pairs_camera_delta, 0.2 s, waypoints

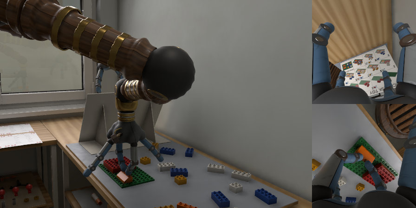R -105 231 1055, -2 98 17, -52 -16 84, 13, tips 0 -17 176, 142 0 161, 0 15 174, -143 0 160. L -256 -97 1745, 18 98 3, 59 -13 80, 195, tips 0 110 179, 110 0 179, 0 -110 179, -110 0 179. Base. Camera 469, 2 -98 -18

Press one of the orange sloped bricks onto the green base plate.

R: position x=-1 y=+10 z=+2 rotation rx=+0.0 ry=-0.5 rz=-0.1 grip=-13 thumb thumb_x=+0 thumb_y=+13 thumb_z=-7 index index_x=-2 index_y=+0 index_z=+1 middle middle_x=+0 middle_y=-18 middle_z=-11 ring ring_x=+6 ring_y=+0 ring_z=+5 | L: position x=+0 y=+0 z=+0 rotation rx=+0.0 ry=+0.7 rz=-0.1 | base forward=+0 left=+0 turn_left=+0.0
